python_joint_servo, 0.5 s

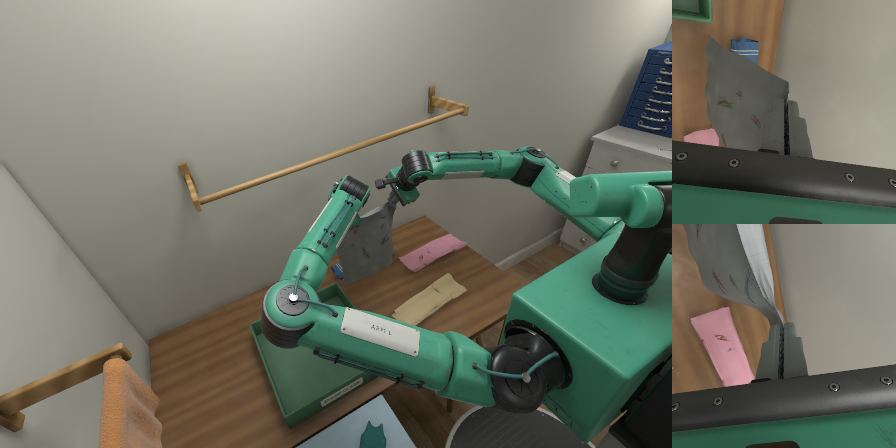R joints 101 8 -79 85 65 -94 -17, 674 65 1109, 58 1 -81, 81 0 58, 2. L joints 123 50 -108 104 83 -71 -35, 674 268 1106, 58 0 -81, 81 0 58, 2. Torso joints 549. Base. Camera -104 595 1730, 74 -30 -60, -46 -88 -13
right.servo_j([1.766, 0.139, -1.374, 1.479, 1.136, -1.648, -0.292])
right.gripper.move(0.002)
left.servo_j([2.145, 0.869, -1.880, 1.810, 1.454, -1.241, -0.610])
left.gripper.move(0.002)
torso.move(0.549)
base.move(0.000, 0.000, 0.000)

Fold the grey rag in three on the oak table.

right.servo_j([1.762, 0.140, -1.375, 1.485, 1.134, -1.648, -0.287])
right.gripper.move(0.003)
left.servo_j([2.149, 0.870, -1.891, 1.817, 1.453, -1.234, -0.605])
left.gripper.move(0.003)
torso.move(0.548)
